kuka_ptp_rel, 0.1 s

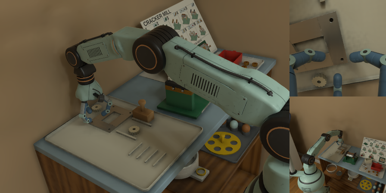R joints 26 60 44 3 70 -48, 600 -298 34, -2 0 -100, 93 37 -2, 50, tips 0 -34 136, 28 16 134, -28 16 133. Torso joints 278. Base. Camera 113 622 713, 25 -82 -52, -97 -24 -9

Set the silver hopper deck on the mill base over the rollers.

PTP_REL {A1 -0.05, A2 -0.03, A3 0.20, A4 0.00, A5 -0.17, A6 0.04}
GRIP(49.4)
SET_thumb({thumb_x 0.0, thumb_y 2.3, thumb_z -2.5})
